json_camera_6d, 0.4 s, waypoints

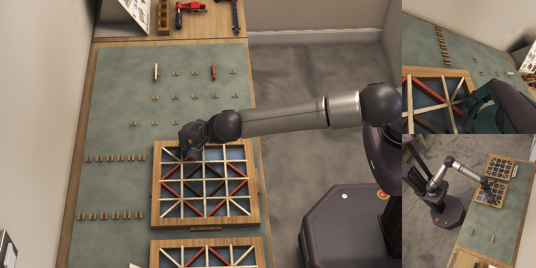R -26 53 1543, -1 61 80, -74 -54 40, 1, tips 15 38 124, 23 54 125, 6 54 125, -10 42 56, -22 42 51. Base. Camera 1254, -2 -64 -77
{"arm": {"position": [-0.026, 0.053, 1.543], "rotation": [-0.673, 0.585, -0.452, -0.740, -0.538, 0.404], "gripper": 0.001, "thumb": [0.015, 0.038, 0.124], "index": [0.023, 0.054, 0.125], "middle": [0.006, 0.054, 0.125], "ring": [-0.010, 0.042, 0.056], "little": [-0.022, 0.042, 0.051]}, "base": [0.000, 0.000, 0.000]}

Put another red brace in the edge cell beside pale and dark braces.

{"arm": {"position": [-0.026, 0.054, 1.544], "rotation": [-0.673, 0.585, -0.452, -0.739, -0.539, 0.404], "gripper": 0.005, "thumb": [0.015, 0.035, 0.124], "index": [0.024, 0.057, 0.125], "middle": [0.006, 0.057, 0.125], "ring": [-0.010, 0.042, 0.056], "little": [-0.021, 0.041, 0.051]}, "base": [0.000, 0.000, 0.000]}
